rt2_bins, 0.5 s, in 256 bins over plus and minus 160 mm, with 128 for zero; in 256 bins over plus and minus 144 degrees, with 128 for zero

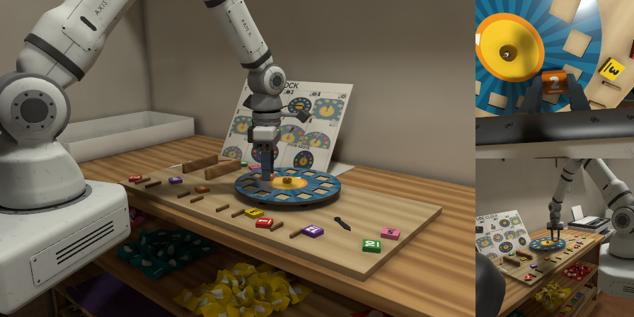R 479 -269 888, 1 0 -100, -99 -17 -1, 31. Base. Camera -443 -612 1201, 88 40 -27, 41 -91 -3

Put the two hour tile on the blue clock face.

0 183 51 128 128 128 169 205 128 128 128
